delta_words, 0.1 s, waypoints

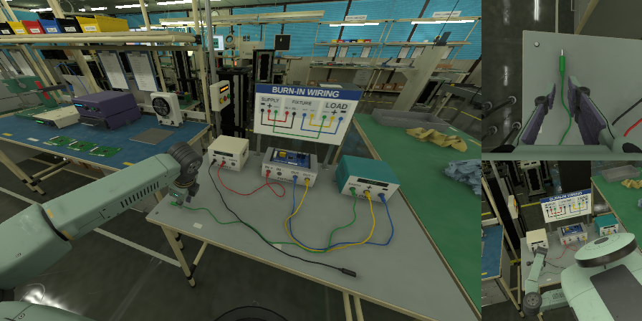R -214 470 394, -28 94 21, 31 -12 94, 22. Base. Camera 518, 0 58 81, 100 0 0

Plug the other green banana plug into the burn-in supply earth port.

R left 35 down 20 away 15 tipaway 0 B500500500
